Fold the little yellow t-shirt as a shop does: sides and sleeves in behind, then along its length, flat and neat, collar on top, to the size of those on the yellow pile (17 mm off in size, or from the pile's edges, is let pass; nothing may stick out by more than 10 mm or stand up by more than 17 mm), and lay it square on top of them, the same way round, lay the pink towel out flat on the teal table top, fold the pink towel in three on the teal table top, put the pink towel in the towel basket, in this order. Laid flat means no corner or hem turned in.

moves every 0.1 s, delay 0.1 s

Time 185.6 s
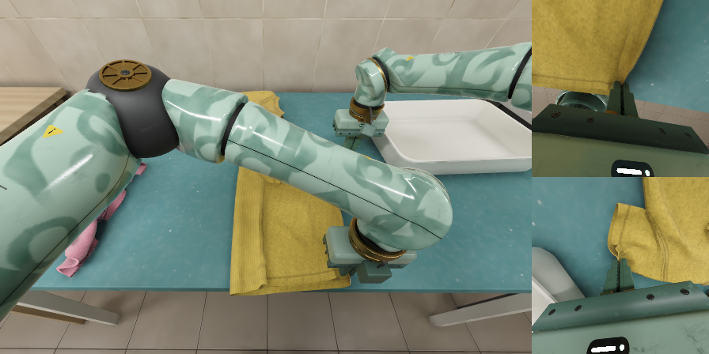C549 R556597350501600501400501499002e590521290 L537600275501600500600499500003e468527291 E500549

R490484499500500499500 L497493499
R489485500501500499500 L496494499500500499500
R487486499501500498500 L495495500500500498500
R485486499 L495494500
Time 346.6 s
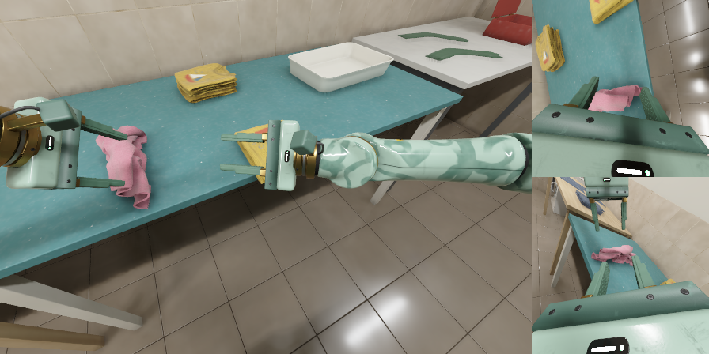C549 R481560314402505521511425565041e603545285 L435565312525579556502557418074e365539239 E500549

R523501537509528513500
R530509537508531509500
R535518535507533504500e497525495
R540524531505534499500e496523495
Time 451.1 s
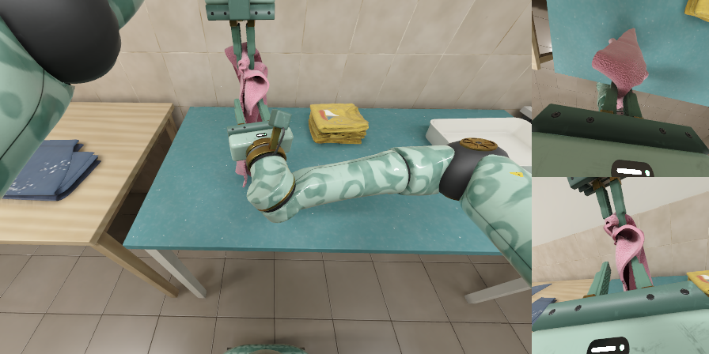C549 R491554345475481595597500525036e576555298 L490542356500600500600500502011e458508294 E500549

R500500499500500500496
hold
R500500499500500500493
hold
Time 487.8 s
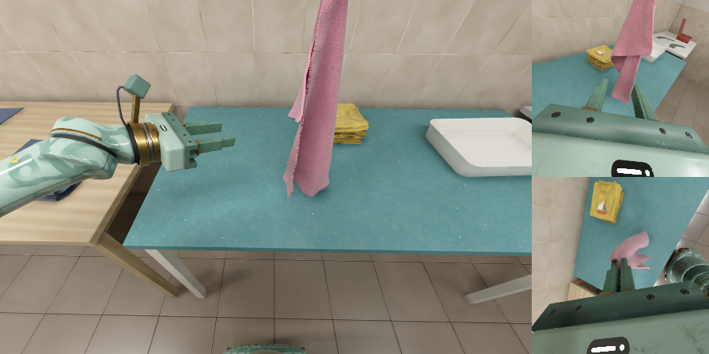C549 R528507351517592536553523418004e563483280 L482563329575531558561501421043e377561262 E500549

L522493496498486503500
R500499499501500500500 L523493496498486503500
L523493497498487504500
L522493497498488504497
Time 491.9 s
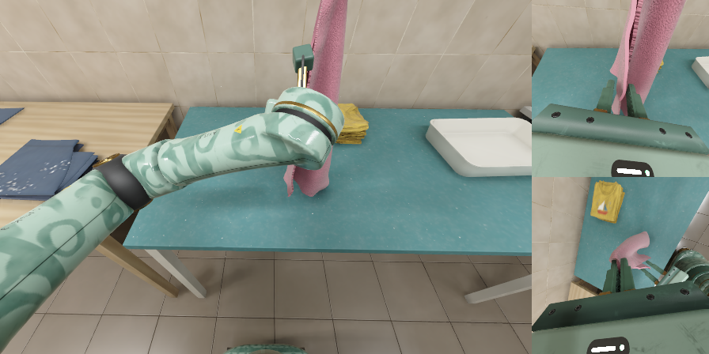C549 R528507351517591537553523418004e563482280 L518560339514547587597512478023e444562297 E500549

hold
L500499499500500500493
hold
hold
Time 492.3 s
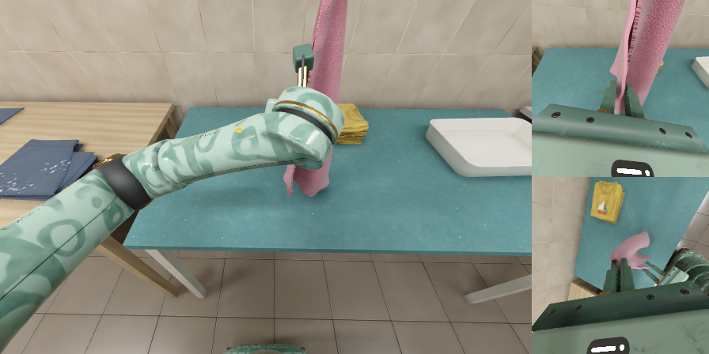C549 R528507351517591537553523418004e563482280 L518559339514547587597512478016e444562297 E500549

hold
L500500500500500500494
hold
hold
hold
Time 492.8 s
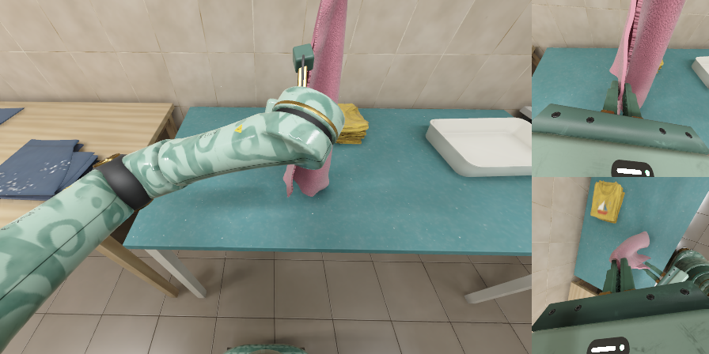C549 R528507351517591537553523418004e563482280 L518560339514547587597512478010e444562297 E500549

L500499499500500500495
L500499499500500500495
hold
hold
hold
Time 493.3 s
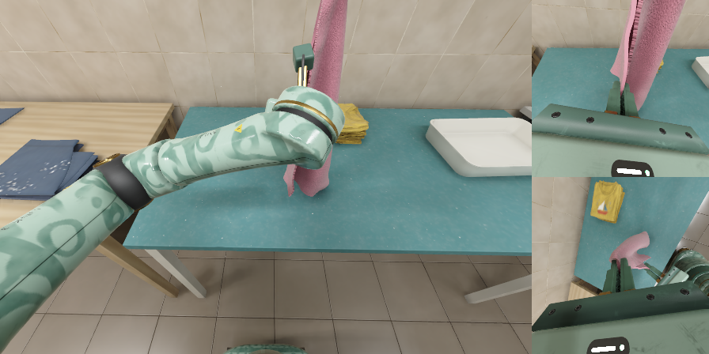C549 R528507351517591537553523418004e563482280 L518560339514547587597512478004e444562297 E500549

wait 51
R500499499500498499500 L498499498500501500500
R500498499499496498500 L495498496499502500500
R499498499499494498500 L493497494499503500500
R498498500499492497500 L492497493499504500500
R499497500499491497500 L491496493498505500500
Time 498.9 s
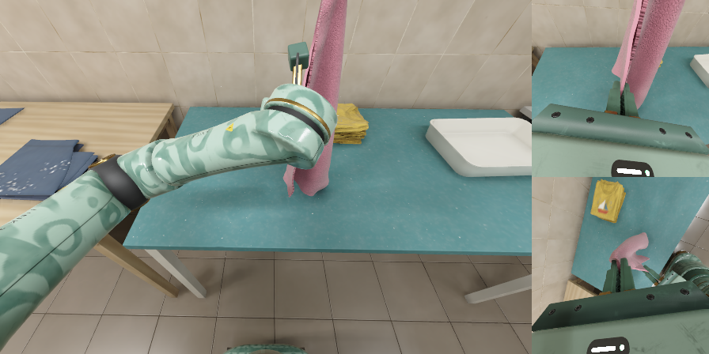C549 R527507351517591537558521421004e563483280 L516559338517548586596512475004e442563297 E500549

R498497499499490496500 L489496493497506500500
R498497499499489496500 L488495492497507500500
R497497499498488496500 L487494492497507500500
R498497500498487496500 L487494492497507500500
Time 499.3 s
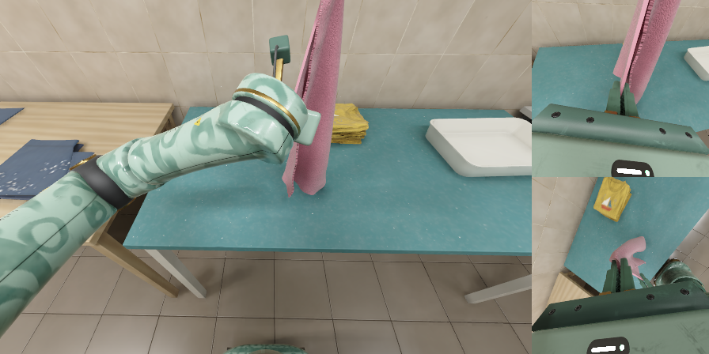C549 R527506351516591538570516431004e563483281 L512557335524551583593511466004e435563297 E500549

R498498500498487495500 L487494493497507500500
R499498499499487495500 L487493494497508500500e478494499
R498498499499487495500 L487493495497508500500
R498498499498487496500 L487493496497507500500
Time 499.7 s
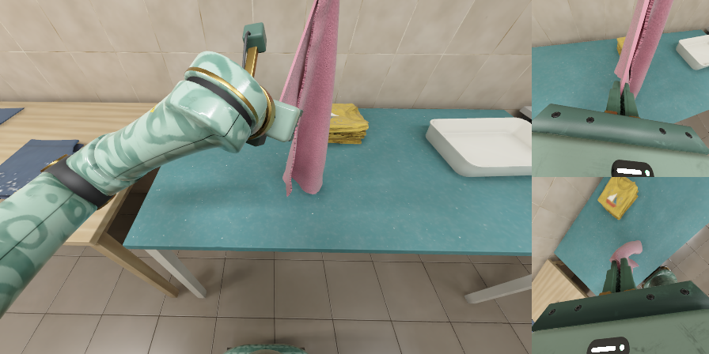C549 R526505351515591538583509445004e562484282 L506555332533554577589509455004e426561296 E500549

R498498500498487496500 L487492497498507500500
R498499500499487495500 L487492498498507502500
R498499499499488495500 L487492499498506504500
R498499499499488496500 L487491500499506505500
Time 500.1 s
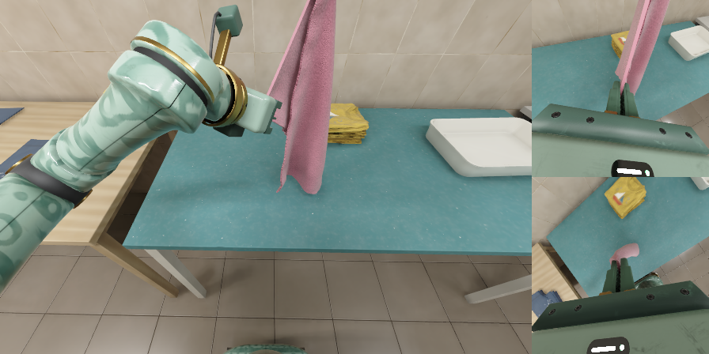C549 R525505351513591538593502463004e562486283 L501551330540558571584508446003e418559294 E500549

R498500499499487496500 L487490500499506506500
R498500499499487495500 L487490500498506506500
R498500499499487495500 L487489501498507505500
R497500499499487496500 L486488501499507505500
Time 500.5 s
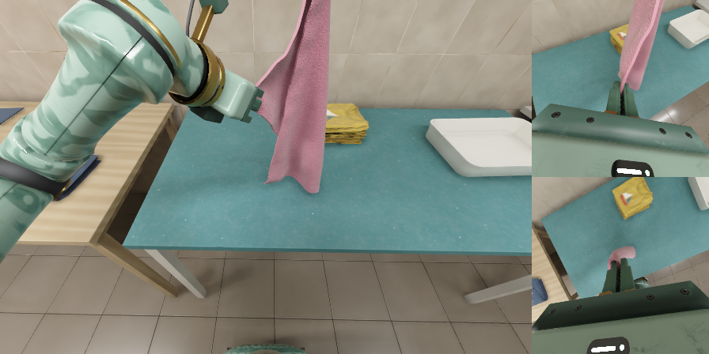C549 R524505351512591539598495481004e563487284 L495547331542563566578513438003e412554294 E500549

R498500499499487496500 L486487501499507506500
R498500499499486495500 L486487501499507506500
R498500499499486495500 L487488501498507506500
R497500499499487495500 L486488501498506506500
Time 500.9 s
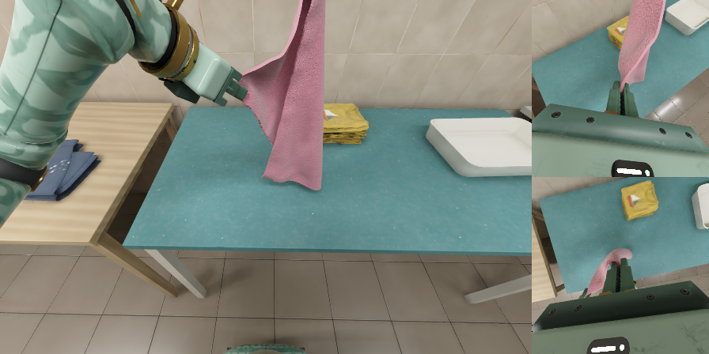C549 R523505351510591540599488501004e563488285 L489542332543567560569518430003e407549293 E500549

R498500499499487495500 L487488502499506506500
R498500499499486496500 L487487502499507506500
R499500500499487496500 L488488501499507506500
R499500500499487495500 L488488502499506507500
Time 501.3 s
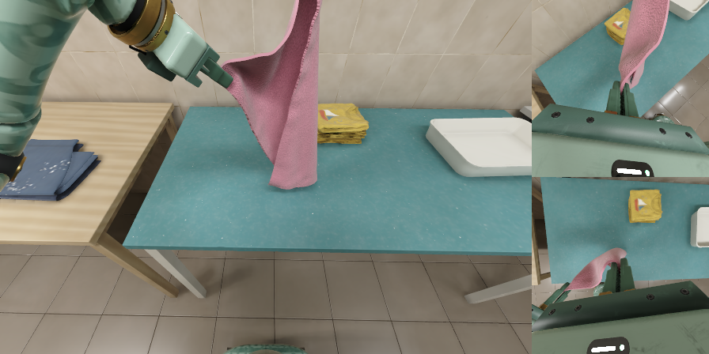C549 R522505351509591540596482521004e564489286 L483537332543572554560522423003e405543292 E500549

R498500499499487495500 L488489503500505507500
R498500498499487495500 L488489503500504508500e499488500
R498501498499487495500 L488488504501504508500
R498501499500487495500 L489488504501504508500
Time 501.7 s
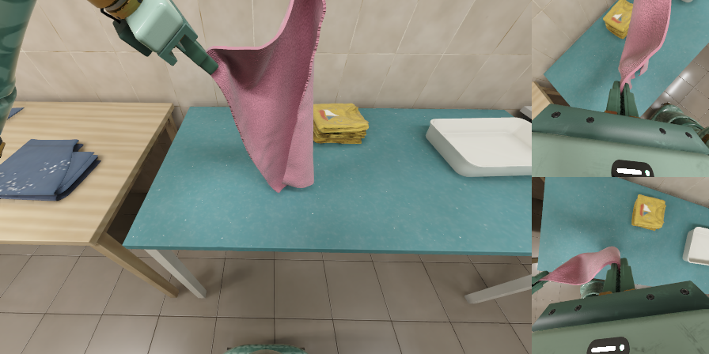C549 R521505351508591540588475540004e564491287 L478533334539577550551527418003e403537292 E500549

R499501499500487495500 L489489505500504508500
R499501498499487496500 L489488506500505508500
R499501498499487496500 L489488506501505508500
R498501498499487495500 L490488505501504508500
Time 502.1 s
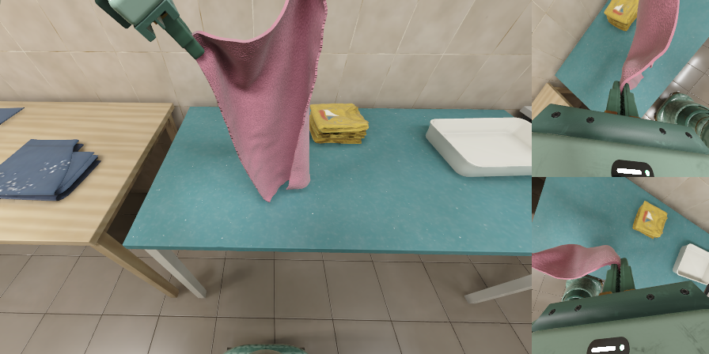C549 R520506350506591540577470557004e565493288 L473528336533581548542533415003e404531292 E500549

R498501498500487495500 L490488505501504508500
R498501498500487496500 L490489506501504508500
R499501498499487496500 L490489506501504508500
R499502498499488495500 L491490505500504508500
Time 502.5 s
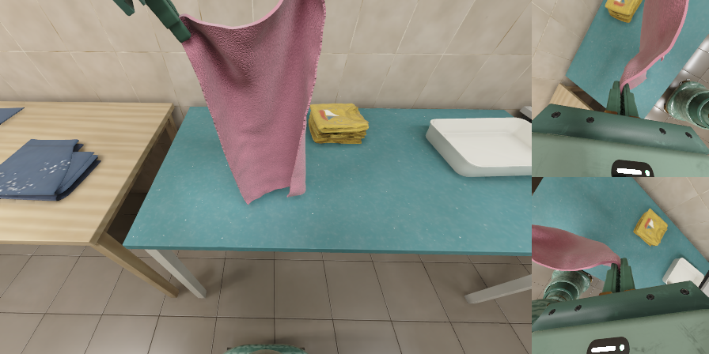C549 R520507350504591541562466571004e566494289 L468523339526584547532538413003e405525292 E500549

R498501498500488495500 L491490505500504507500
R498501498500488496500 L492490505500504507500
R499501498500487496500 L492490505500503508500
R499501498500487495500 L492490505499503508500
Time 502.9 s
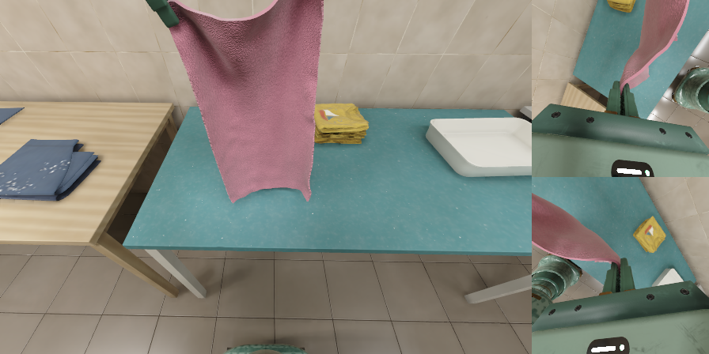C549 R519508350503591540545463581004e566496290 L464519342520587545522541411003e406519291 E500549

R499501498500487495500 L492489505499503508500e504482496
R498501498500486495500 L491489505499503508500e504480495
R498501498500487495500 L491490504500503508500e504484496
L495494502
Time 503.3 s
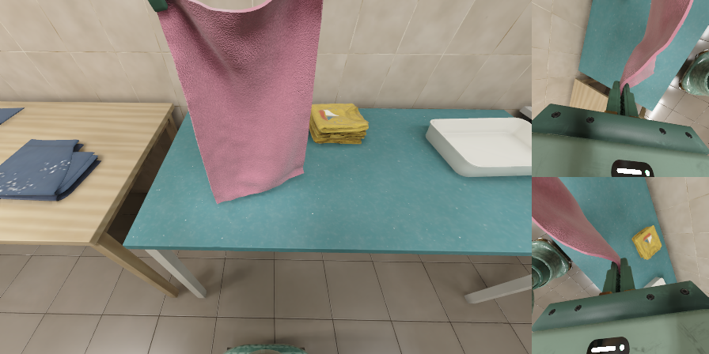C549 R518509349501591541525460588004e566498291 L460515344511590543513541410003e408512290 E500549

R500500499500498499500
hold
hold
R499500499500495498500 L498496501499501503500
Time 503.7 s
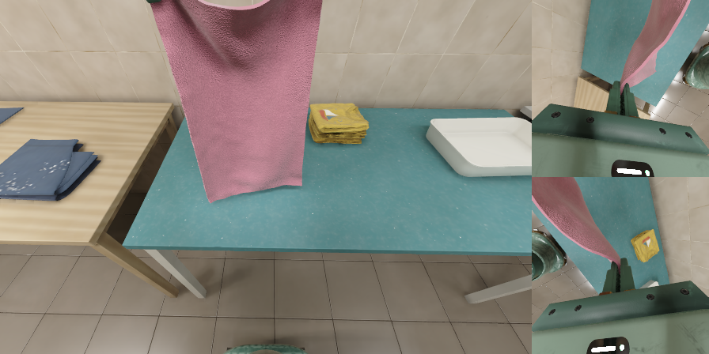C549 R518509349501591541518460590004e566498292 L459513345508590543509542410003e409510289 E500549

R499501499500490497500 L494492504499502506500
R499501498500489497500 L494492504499502506500e505486496
R499501498500491497500 L495493503500502505500e503488496
R499500498500494497500 L496494501500502504500e503490497
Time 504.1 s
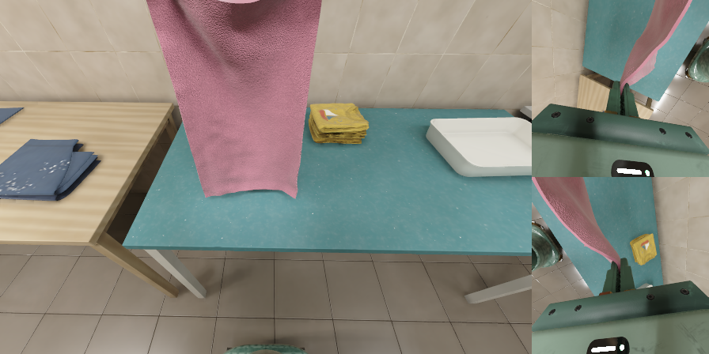C549 R518509348500591541507459591004e566500292 L457511346503591541505541409003e411506289 E500549

R499500499500496498500 L497496501500501503500e502492497
R500500499500497499500
hold
hold
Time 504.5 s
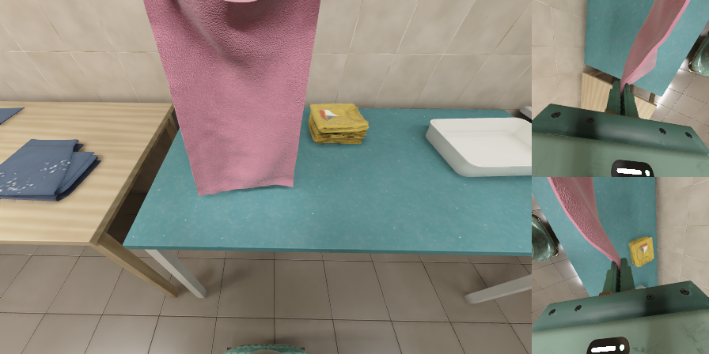C549 R517510348500591540499460591004e566501293 L456510347500591541502541409003e412503288 E500549

hold
hold
hold
hold
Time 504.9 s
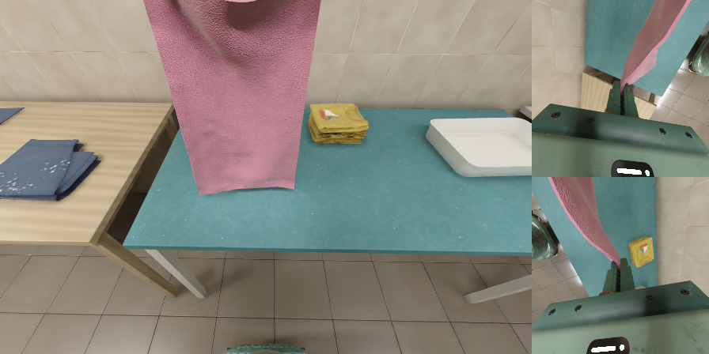C549 R517510348500591540499460591004e567501293 L456510347500591541502541409003e412503288 E500549

hold
hold
hold
hold
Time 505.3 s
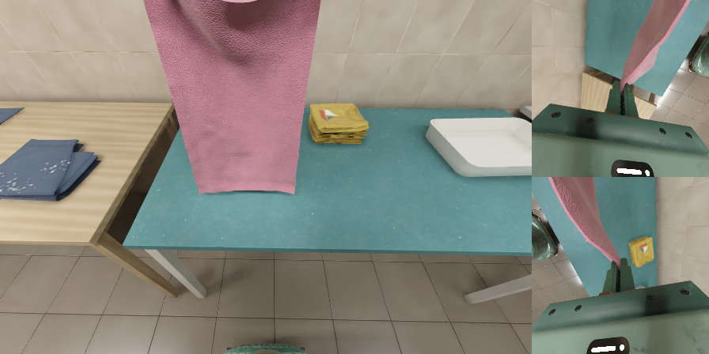C549 R517510348500591540499460591004e567501293 L456510347500591541502541409003e412503288 E500549

hold
hold
hold
hold
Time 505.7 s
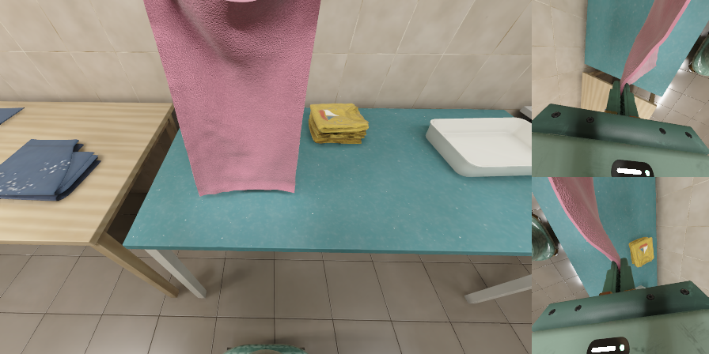C549 R517510348500591540499460591004e567501293 L456510347500591541502541409003e412503288 E500549

hold
hold
hold
hold
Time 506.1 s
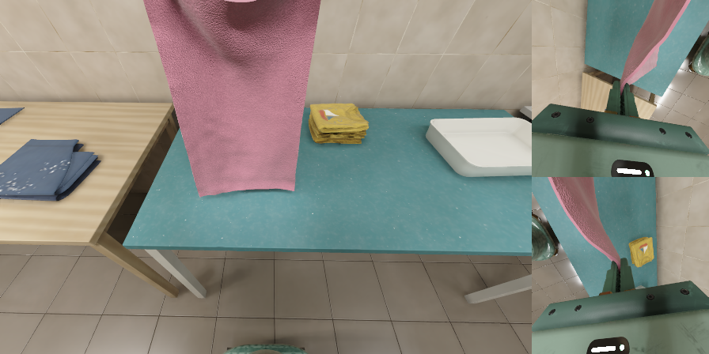C549 R517510348500591540499460591004e567501293 L456510347500591541502541409003e412503288 E500549

hold
hold
hold
hold
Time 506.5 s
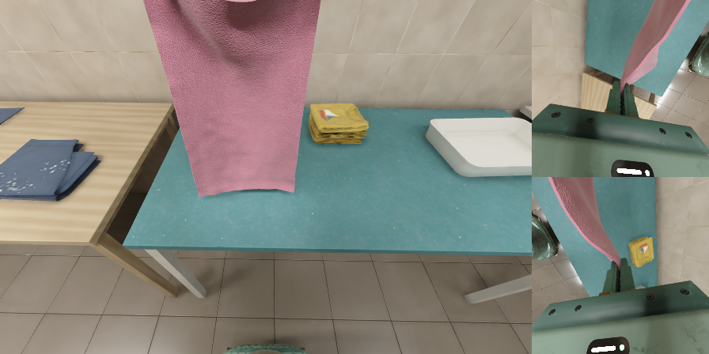C549 R517510348500591540499460591004e567501293 L456510347500591541502541409003e412503288 E500549

hold
hold
hold
hold
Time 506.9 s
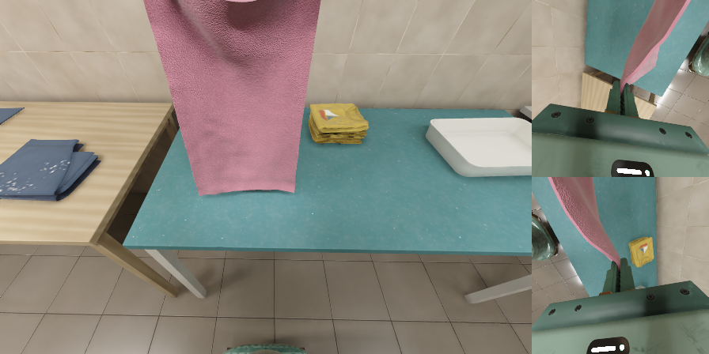C549 R517510348500591540499460591004e567501293 L456510347500591541502541409003e412503288 E500549

hold
R501499497 L500499497
R501500493 L500500493
R502500490501500500500 L500500490e492496494
R503500488 L501501488501500501500e491493492
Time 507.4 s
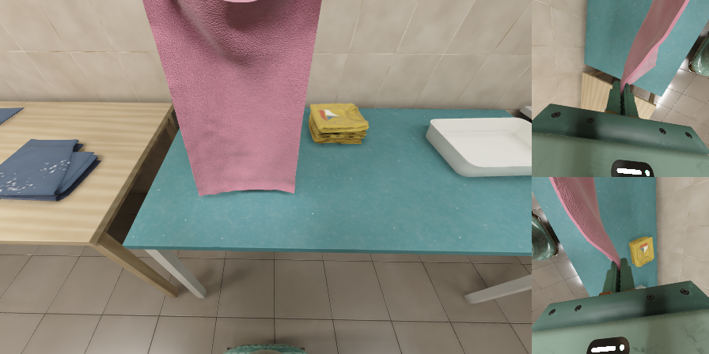C549 R518510347500591541499459591004e568500292 L456510346500591541502541409003e411503287 E500549

R504501486 L501501486
R504502485500500500500 L500501485
R504502484501500500500 L501502484500501500500
R504502483 L501503483
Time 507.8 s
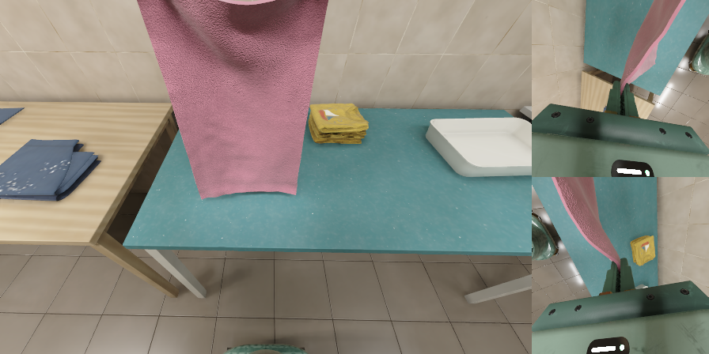C549 R519511342500591542499458591004e573500292 L456511341499591542501542409003e407501284 E500549

R504502481 L501502481501500500500
R504502481500500500500 L501502481
R504502481 L501502481
R505502481501500500500 L501502481500500500500
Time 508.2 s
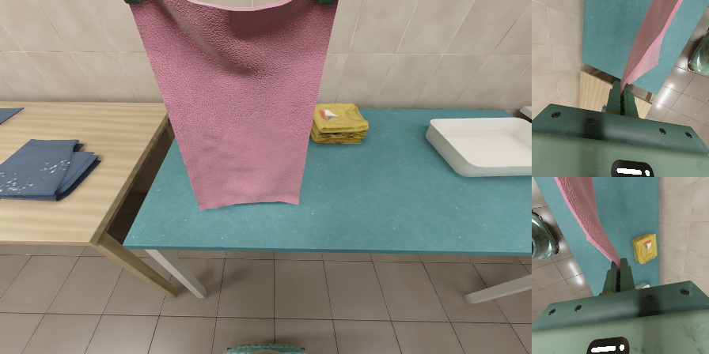C549 R521512334500590543499457590004e579498289 L457512334499590543501543410003e402500281 E500549

R504502481 L502503482
R504502482 L502503482500500500500
R503502482 L501502482
R503502482500500500500 L501502481
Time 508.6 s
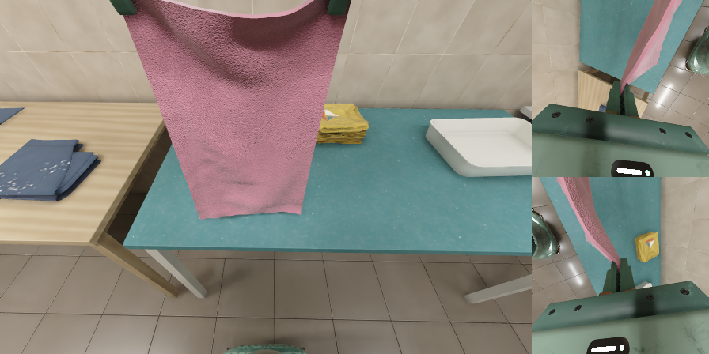C549 R523513327499590544499456590004e585497287 L457513326499590544501544410003e399499278 E500549

R503502481 L502503480500501500500
R504503479 L502502479
R503503478 L502502479500500500500e495498494
R503503478 L503503479
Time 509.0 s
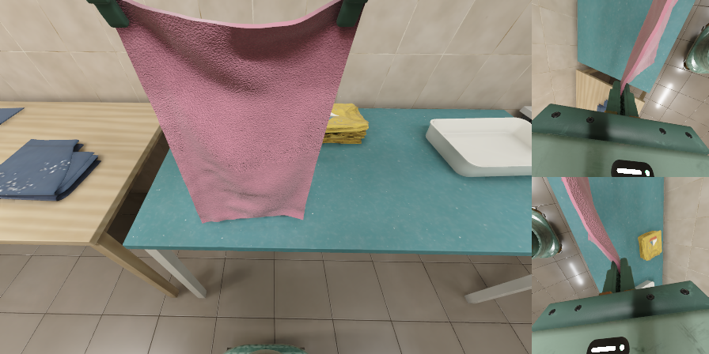C549 R524514319499590545499455590004e589495283 L458514318499590544500544410003e396497274 E500549

R503502478 L503504478500500500500
R503502479500500500500 L503503479
R503503479 L503503479
R503504481 L503504481500500500500
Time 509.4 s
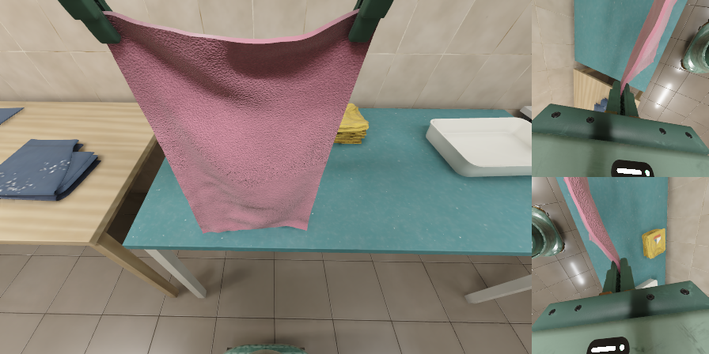C549 R525516309499589545499455589004e593492279 L459516309499589545501545411003e394495271 E500549

R503504483 L503504483
R502505485 L503505485
R502505488500500500500 L502505488
R502506491 L502506491500500500500
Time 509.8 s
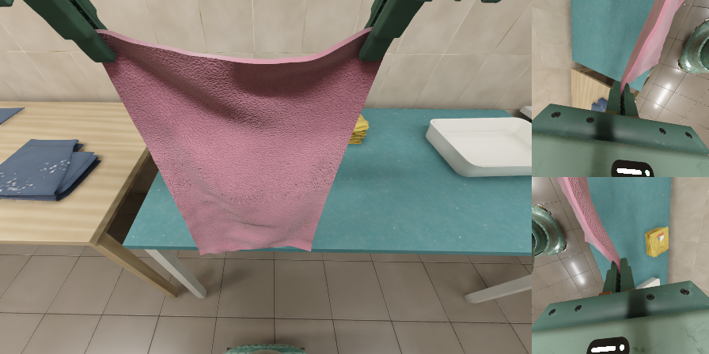C549 R527518302499589545499455589004e595491277 L461518301499589545501545411003e393493268 E500549

R502507493e503504502 L502507493
R502509494499500499500 L502509495499500500500
R502511495498500499500 L502511496498500500500
R502513496497500500500 L502513496497500500500
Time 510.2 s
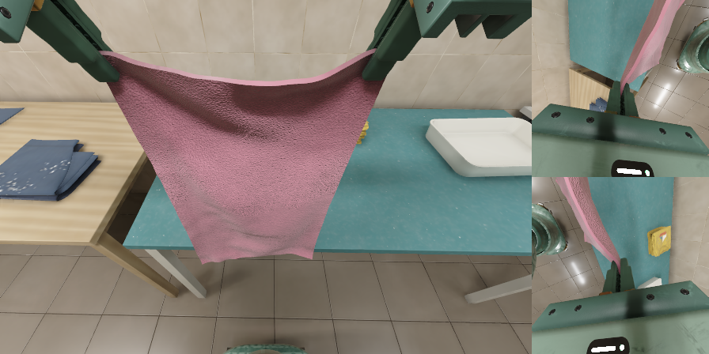C549 R527521299500589545499455589004e597492277 L461521298499589545501545411003e393494268 E500549

R502514497497500500500 L501515496497500500500
R502515498496500500500 L501516497496500500500
R501517498496500500500 L501516498496500500500e500510508
R500517499497500500500 L501516499497500500500
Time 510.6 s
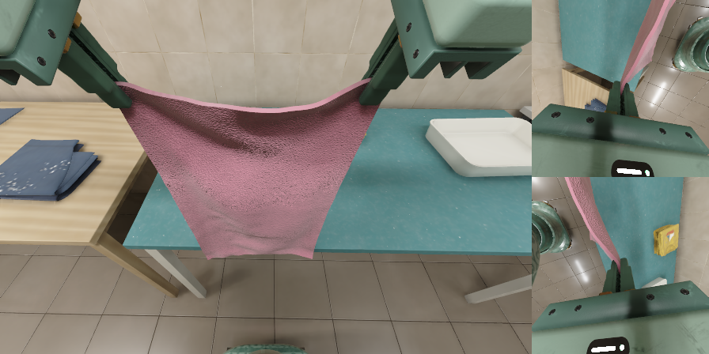C549 R528528298500592540499460592004e598495278 L462528297499591541501541409003e392496270 E500549

R500517500496500500500 L501517500497501500500
R500517500496500500500 L500517501496501500500
R500519502496500500500 L499518502495500500500
R500520504496500500500 L500520503496500500500
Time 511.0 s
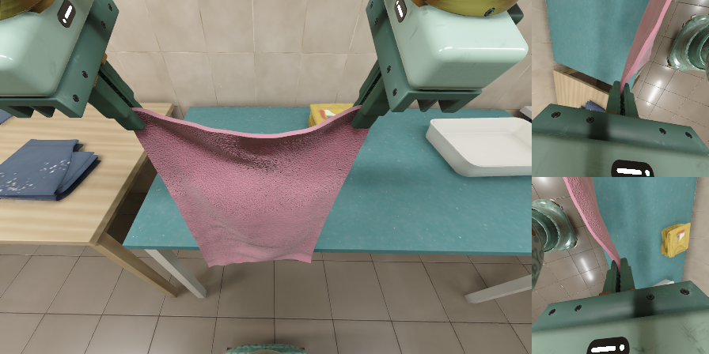C549 R528535298500594535499465594004e599499281 L462535297500593536501536407003e392500273 E500549

R500520505496499500500e501518510 L500521505496500500500
R500521506496499500500e501521511 L500521506496500500500
R500521507496500500500 L500521507495500500500
R500521507495501500500 L500521507495500500500
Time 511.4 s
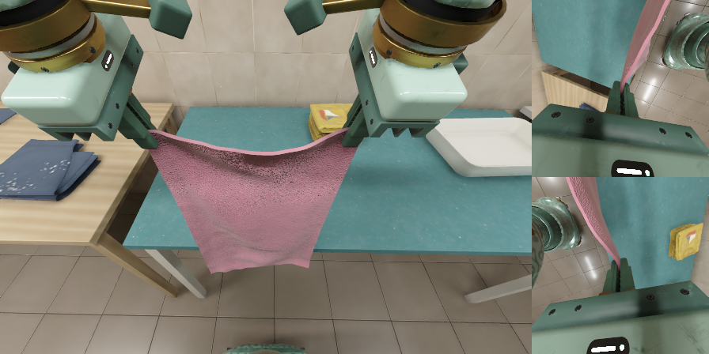C549 R528544300499596529498470596004e599507285 L462544299499595530501530405003e392506277 E500549

R500521507496500500500 L500520508496500500500
R500521508496500500500 L500520508496500500500
R501522510496500500500 L500521509496500500500
R500521511497500500500 L500521511497500500500
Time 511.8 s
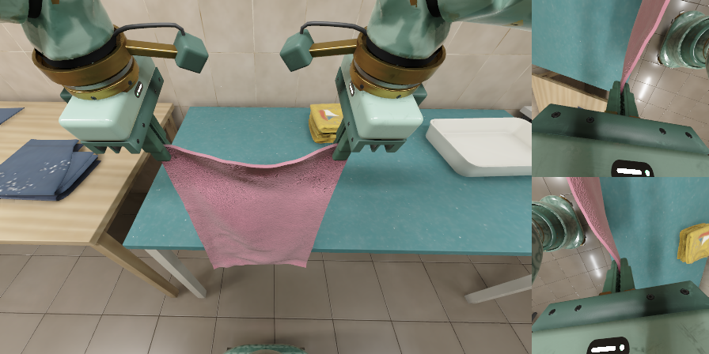C549 R528554303500597523499477597004e599514288 L462554303499597523501523403003e392513280 E500549

R500513507498500500500 L500513507
L500504502
R500499499
hold
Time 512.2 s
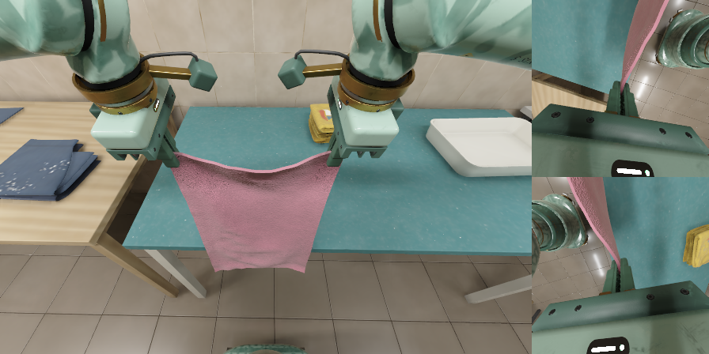C549 R528560306500598519499481598004e599519290 L462560306499598520501520402003e392518282 E500549

hold
hold
hold
R500499500 L500499500
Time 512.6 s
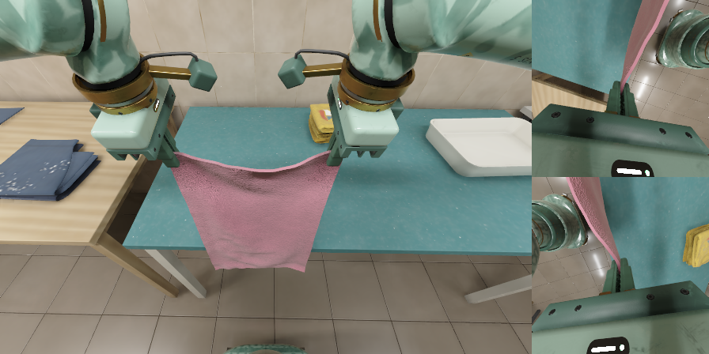C549 R528560306500598519499481598004e599519290 L462560306499598520501520402003e392518282 E500549

hold
hold
hold
L500499499
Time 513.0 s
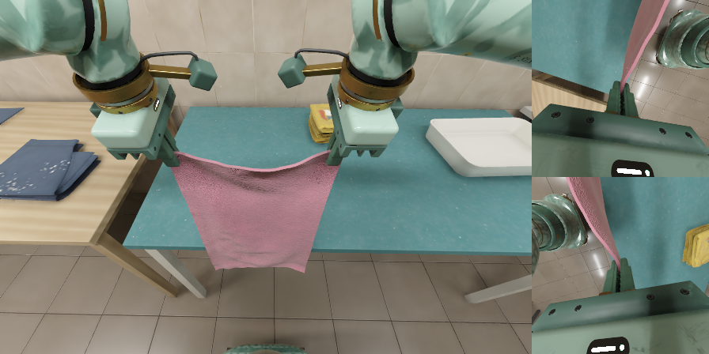C549 R528559307500598520499480598004e599519290 L462560306499598520501520402003e392518282 E500549

R500506504499500500500 L500505504499500500500
R500516512498500500500 L499516512497500500500e501518506
R500524518496500500500 L499524519496500500500
R500525521496500500500e495527507 L500525521496500499500
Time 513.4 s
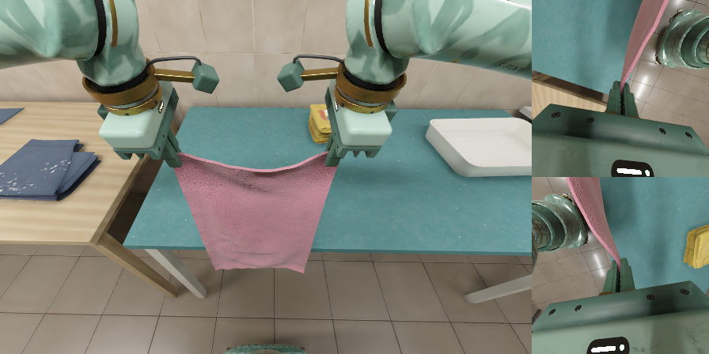C549 R528563309500598518499482598004e598522291 L462563309499598518501518402003e392521284 E500549

R500523520497500500500 L500523519496500500500
R500521518497500500500 L500520517497500500500
R500517515 L500516515498500500500
R500513512499500500500 L500512512
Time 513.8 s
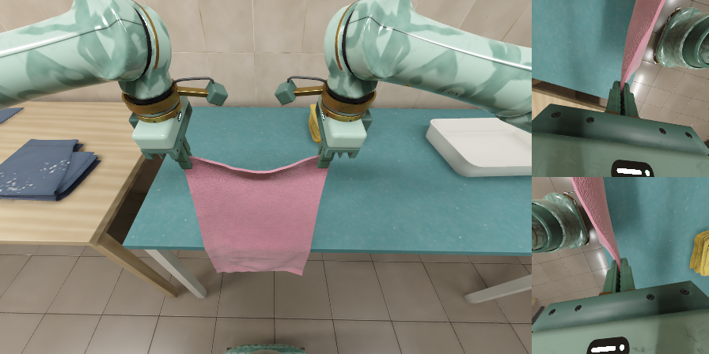C549 R528573318500599512499488599004e596532293 L462573317499599512501512401003e395530286 E500549

R500507507 L500507507499500500500
R500502502500500500500 L500503503
hold
hold
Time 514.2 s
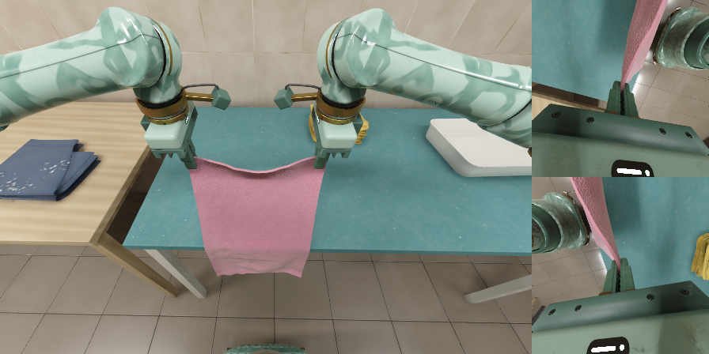C549 R528577321500599511499489599004e595536294 L462577320499600510501510400003e396533287 E500549

hold
hold
hold
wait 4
R500503500 L500502499
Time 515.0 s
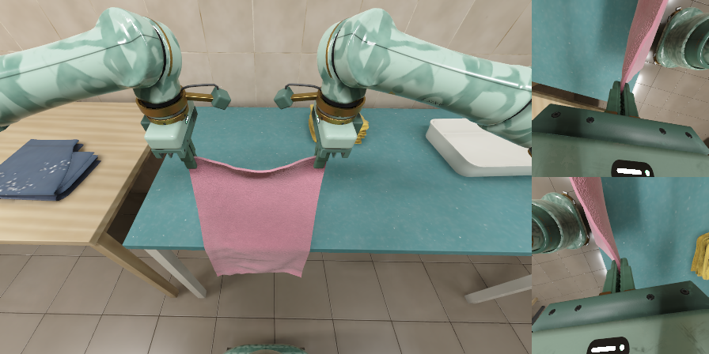C549 R528577321500599511499489599004e595536294 L462577321499599510501510401003e396533287 E500549

R500508500e502499501 L500508500e499502501
R500515500499500500500e503500503 L501515500e498506503
R500520501e503506504 L501520500e497511504
R500525501e503511505 L500525500e497515504
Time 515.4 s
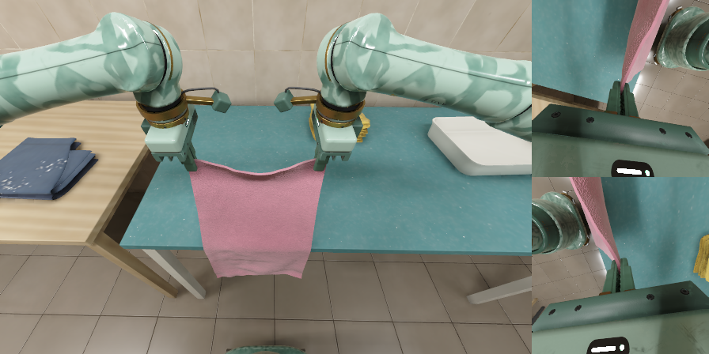C549 R528578320500600510499490599004e596532293 L462578319499599510501510401003e395530286 E500549

R500525500e503513505 L500526500e497517505
R500523499e503515506 L500524500e497518505
R500519500e502514506 L500519500e497517505
R500521499e502516506 L500521499499500500500e498518506
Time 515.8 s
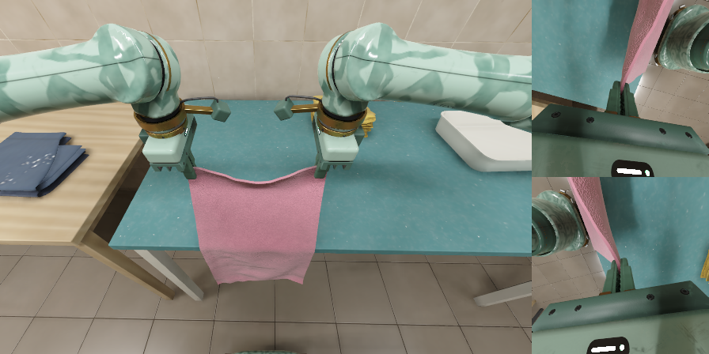C549 R528579316500600510499490600004e597528291 L462579315499599510501510401003e394528284 E500549

R500520499e502516506 L500520499e498517506
R500520499e502515506 L500520500e498517506
R500520500e502514506 L500520500e498517506
R500519500e501515506 L500519499e498516506
